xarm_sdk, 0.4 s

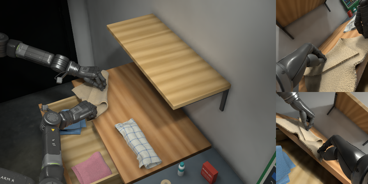R 571 -2 795, 53 15 -84, 80 24 55, 0, tips 15 48 122, 24 46 124, 8 50 125, -10 43 56, -22 41 51. L 670 139 800, 43 -31 -85, -69 50 -53, 0, tips 14 -46 124, 24 -47 125, 7 -53 127, -10 -43 56, -22 -42 51. Base. Camera 348 -911 1771, 32 66 -68, 89 -45 -1
right.set_servo_cartesian([571.5, -2.5, 795.4, 146.9, 0.2, 106.3])
right.set_gripper_position(0)
right.move_thumb(15.3, 47.6, 121.7)
right.move_index(23.8, 45.9, 124.2)
right.move_middle(7.7, 49.5, 125.4)
right.move_ring(-10.1, 42.7, 56.3)
right.move_little(-21.7, 41.3, 51.3)
left.set_servo_cartesian([670.1, 138.7, 800.2, -148.0, 0.2, -125.8])
left.set_gripper_position(0)
left.move_thumb(13.8, -46.4, 124.4)
left.move_index(24.2, -47.0, 124.6)
left.move_middle(7.2, -53.3, 127.1)
left.move_ring(-10.4, -43.0, 55.7)
left.move_little(-21.9, -41.6, 50.6)
base.move(0.0, 0.0, 0.0)

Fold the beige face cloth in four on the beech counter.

right.set_servo_cartesian([566.4, -10.4, 795.2, 146.9, 0.3, 105.8])
right.set_gripper_position(5)
right.move_thumb(17.3, 61.4, 115.4)
right.move_index(20.0, 36.9, 120.2)
right.move_middle(4.8, 39.6, 119.7)
right.move_ring(-10.3, 42.9, 56.0)
right.move_little(-21.4, 41.4, 52.0)
left.set_servo_cartesian([660.6, 131.6, 799.6, -148.0, 0.2, -125.8])
left.set_gripper_position(3)
left.move_thumb(15.7, -57.7, 120.4)
left.move_index(21.7, -41.2, 122.1)
left.move_middle(5.9, -43.7, 122.3)
left.move_ring(-10.6, -43.3, 55.6)
left.move_little(-21.1, -40.8, 51.2)
